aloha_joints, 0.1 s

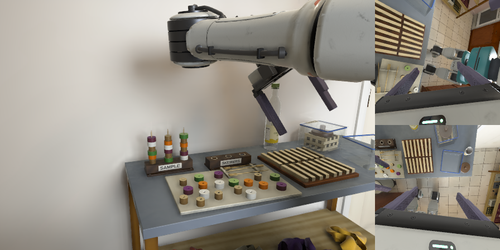R joints 125 31 -99 96 -59 97 -116, 422 -127 298, 0 0 -100, 0 -100 0, 128. L joints 92 35 -85 77 127 -99 -8, 431 116 187, -46 -38 -80, -67 -44 60, 128. Torso joints 286. Base. Camera -153 477 343, 96 -13 -26, -14 -99 -1
[1.599, 0.604, -1.488, 1.343, 2.218, -1.736, -0.138, 1.00, 2.184, 0.547, -1.722, 1.671, -1.036, 1.695, -2.025, 1.00, 0.286, 0.000, 0.000, 0.000]

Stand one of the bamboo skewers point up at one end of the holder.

[1.741, 0.527, -1.649, 1.280, 2.177, -1.784, -0.160, 1.00, 2.186, 0.547, -1.721, 1.669, -1.034, 1.697, -2.026, 1.00, 0.285, 0.000, 0.000, 0.000]
